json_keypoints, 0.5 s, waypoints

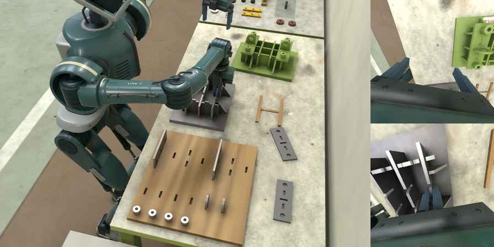R 435 100 913, 0 0 -100, 100 0 0, 6. L 360 440 1019, -1 1 -100, 93 -36 -1, 110. Base. Camera 589 -1012 1875, -17 68 -71, 97 25 0
{"right": {"points": [434.8, 100.3, 1032.9, 422.2, 100.2, 912.9, 447.9, 100.3, 912.9]}, "left": {"points": [360.4, 438.9, 1139.1, 420.3, 416.3, 1018.5, 299.1, 463.3, 1019.6]}, "base": [0.0, 0.0, 0.000]}

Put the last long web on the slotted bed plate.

{"right": {"points": [435.0, 100.5, 1032.9, 417.3, 100.2, 912.9, 452.9, 100.3, 912.9]}, "left": {"points": [360.3, 438.7, 1139.6, 420.2, 416.0, 1019.0, 299.0, 463.0, 1020.1]}}
